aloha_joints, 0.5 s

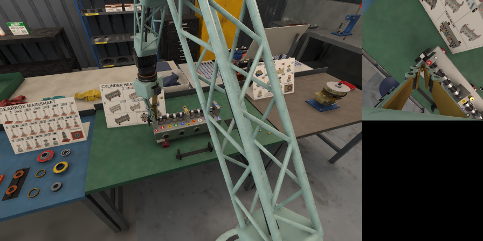R joints -11 37 106 0 37 151, 760 148 1013, -1 0 -100, 65 -76 0, 12. Torso joints 186. Base. Head -16 43. Camera 60 187 1621, 70 -20 -68, -28 -96 0
[-0.199, 0.654, 1.851, 0.001, 0.643, 2.633, 0.07, 0.186, 0.000, 0.000, 0.000, -0.279, 0.753]

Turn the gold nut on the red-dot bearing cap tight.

[-0.200, 0.654, 1.850, 0.001, 0.643, 2.663, 0.15, 0.186, 0.000, 0.000, 0.000, -0.279, 0.753]
